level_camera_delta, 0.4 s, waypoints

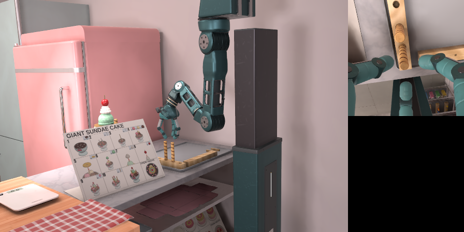R -31 391 1761, 3 100 7, 98 -4 19, 40, tips 0 -28 152, 25 14 153, -24 14 152. Base. Camera 563, -1 16 99, 100 4 0

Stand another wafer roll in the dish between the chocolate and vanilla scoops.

R505509494493512504501t500501500i500500500m500500501 B500500500
